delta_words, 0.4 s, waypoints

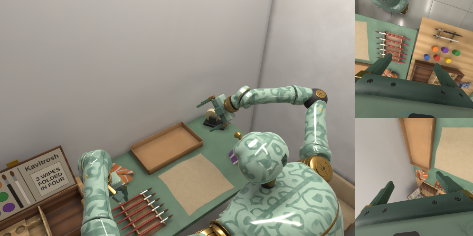R 99 800 969, -73 65 22, 45 69 -56, 110. L -254 806 531, 0 100 0, -81 0 -58, 110. Base. Camera 1087, -2 64 77, 100 4 0

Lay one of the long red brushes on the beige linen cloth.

R right 92 down 66 near 22 tipnear 19 cw 11 tipright 22 L right 0
